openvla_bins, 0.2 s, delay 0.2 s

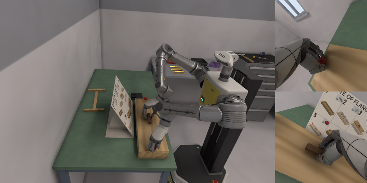R 81 187 1239, -7 92 38, -100 -4 -8, 16, tips 16 33 134, 24 65 135, 6 66 135, -11 66 130. L 95 323 1004, -6 86 51, 55 -40 74, 23, tips 15 -30 134, 25 -69 135, 6 -70 135, -11 -47 60. Base. Camera 866, 7 -86 -51

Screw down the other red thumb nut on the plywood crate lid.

128 128 128 128 128 128 2 128 128 128 128 128 128 128 128 128 128 128 128 129 128 128 123 193 165 21 128 128 128 128 128 128 128 128 128 128 128 128 128 128 128
